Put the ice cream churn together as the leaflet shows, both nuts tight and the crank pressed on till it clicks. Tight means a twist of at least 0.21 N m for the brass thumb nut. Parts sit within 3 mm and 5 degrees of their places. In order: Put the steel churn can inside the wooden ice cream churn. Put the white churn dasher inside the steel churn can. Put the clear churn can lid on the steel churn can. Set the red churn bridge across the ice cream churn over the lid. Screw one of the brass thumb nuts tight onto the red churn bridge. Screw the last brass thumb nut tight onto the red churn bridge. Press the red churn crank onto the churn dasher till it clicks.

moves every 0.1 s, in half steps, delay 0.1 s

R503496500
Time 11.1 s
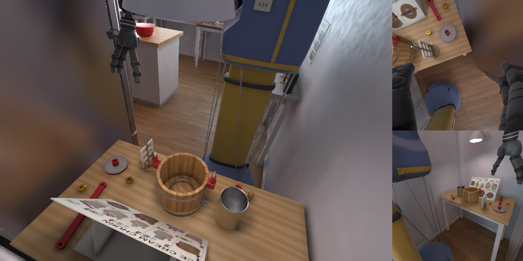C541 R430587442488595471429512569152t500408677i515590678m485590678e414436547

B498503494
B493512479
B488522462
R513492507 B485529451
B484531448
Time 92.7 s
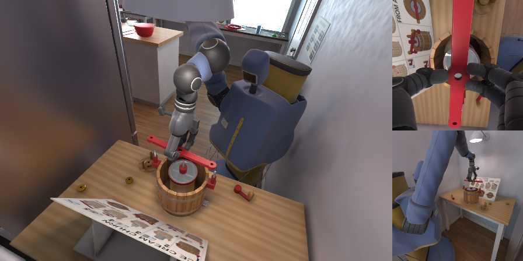C541 R498618356498600497539504592028t500473658i515523661m485524661e502523474

R507526499509492495500
hold
R503498500500500500500
hold
hold
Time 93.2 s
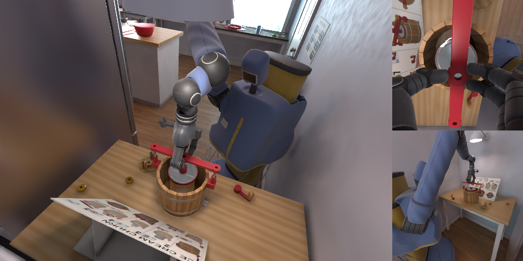C541 R500623356501600502535497594028t500473658i515523661m485524661e501525471

R500498497
R500502497499502499500
R501506499t500521490i500480488m500478487
R501506499
R504506499
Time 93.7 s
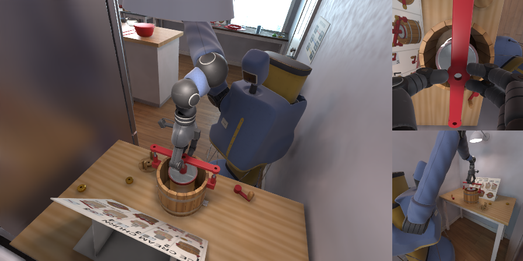C541 R499624355502600502535498593028t500473658i515523661m485524661e499526471

R504506499
R503506500
R503508500
R503508500
R503506500
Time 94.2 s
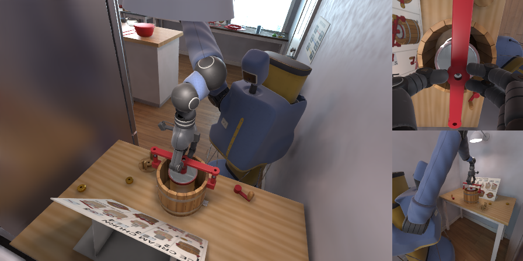C541 R499627355502600502535498593028t500473658i515523661m485524661e497527470

R503506500
R503506500
R503506500
R503506500
R501506499
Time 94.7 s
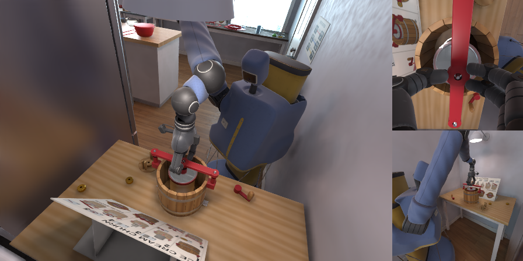C541 R500630355502600502535498594028t500473658i515523661m485524661e495528470

R501506499
R503508500
R503508500
R503506500
R503506500e499500496
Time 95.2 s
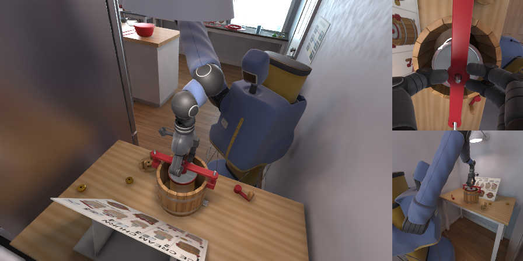C541 R499633355502600502535498593028t500473658i515523661m485524661e494529469

R503496500e499502496
Re496506496
hold
hold
hold
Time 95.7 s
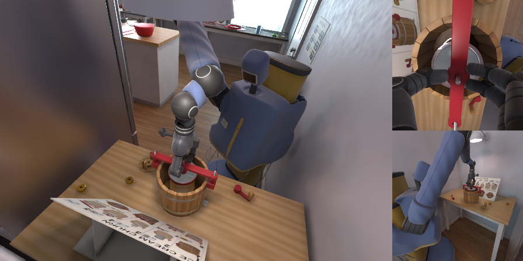C541 R499633355502600502535498593028t500473658i515523660m485524661e494529469

hold
R503498500t500519492i500481489m500480488
Rt500509497i500491496m500490496
Rt500499500i500501500m500500501
Rt500498500i500502500m500502500
Rt500497500i500503500m500503500
Rt500497500i500504500m500504500
Rt500493500i500509499m500508499
Rt500495500i500507499m500506499
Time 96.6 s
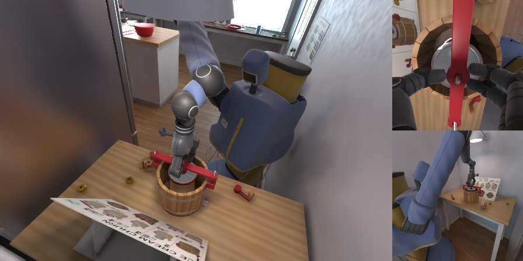C541 R499633355502600502535498593038t500468658i515529661m485529661e493529469

Rt500498500
hold
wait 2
R503472500497498503500
R500446500493494504500t500498501
R487440506485490508500t500501500i500498499m500497499
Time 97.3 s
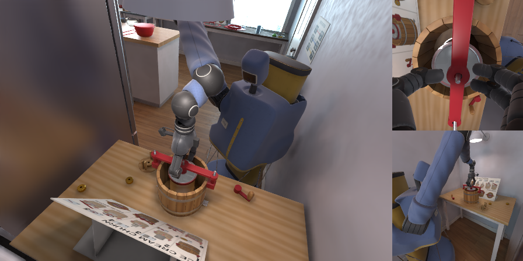C541 R499629355501600500534500594045t500466658i515533660m485533660e496527472

R468450512479486513500t500501500i500499500m500499500
R445462517476484516500t500503499i500497499m500497499
R429472520475482517500t500501500i500500501m500501500
R418482522476480516500t500499500e465496584
R412488525479478519500e467500580
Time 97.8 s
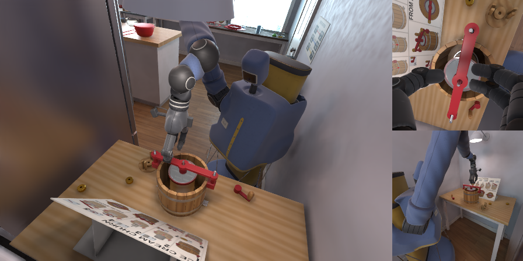C541 R485618359490597479519522596042t500467658i515532660m485532660e490523494

R409494525482478519500t500499500e465508572
R407500524486478518500e444524563
R404512524491478516500e429536550
R408526523495480515500e438532539
R421546520499480514500e455526524
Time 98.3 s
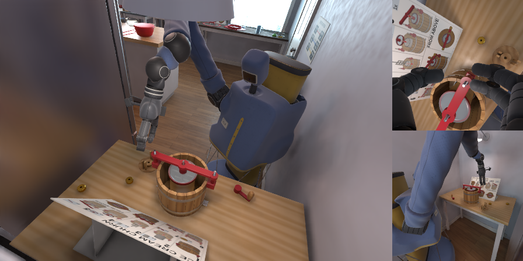C541 R458620366481591463494536593044t500466658i515532660m485532660e476529510

R437564516504480513500e461526508
R454582512508480512500e465526491
R470592505511480509500e469524474
R483598502515480505500e474524459
R494598500518478502500e478524445
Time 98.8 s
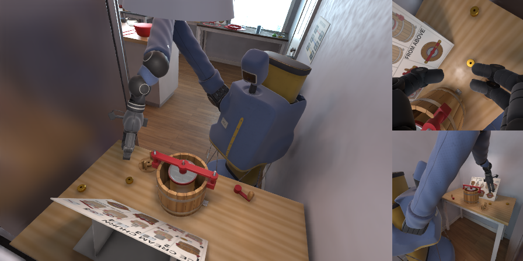C541 R443641369480592465472529592044t500466658i515532660m485532660e467536506

R497594500521480500500e482524435
R500586500523482498500e484524431
R503568497520486498500e476532443
R501546499514490498500e467538460
R503522500507494499500e474528480
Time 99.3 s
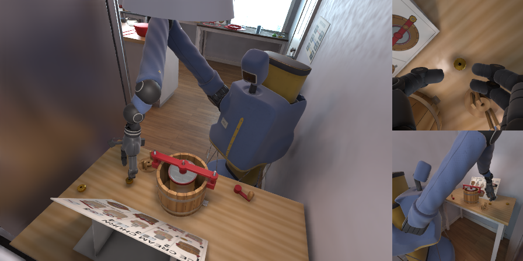C541 R442665369486597480456512589044t500466658i515532660m485532660e461543491

hold
R503496500
hold
hold
hold
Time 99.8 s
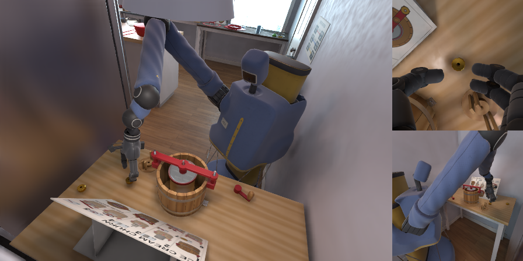C541 R442667370486597482455510589044t500466658i515532660m485532660e461544490

R499512493509500495500
R495526488518500487500
R492538485521500484500
R492538488521500484500
R496532493516500488500
